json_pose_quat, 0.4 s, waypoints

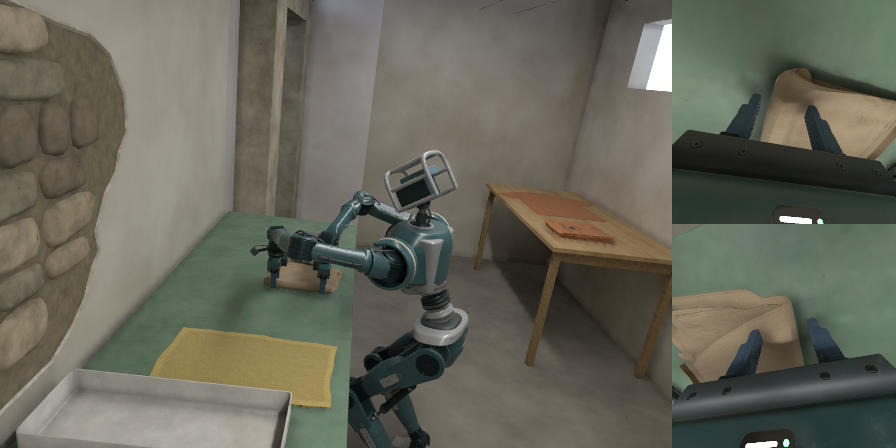R 339 134 30, 8 -16 -98, -41 89 -17, 59. L 515 209 29, 7 -16 -99, 42 -89 17, 58. Base. Camera -467 1696 866, 42 -85 -31, -88 -47 10
{"right": {"position": [0.339, 0.134, 0.030], "rotation": [0.020, -0.214, 0.973, -0.085], "gripper": 0.059}, "left": {"position": [0.515, 0.209, 0.029], "rotation": [0.084, 0.972, 0.217, 0.019], "gripper": 0.058}, "base": [0.000, 0.000, 0.000]}

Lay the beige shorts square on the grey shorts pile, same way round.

{"right": {"position": [0.339, 0.133, 0.022], "rotation": [0.020, -0.214, 0.973, -0.084]}, "left": {"position": [0.515, 0.209, 0.022]}}
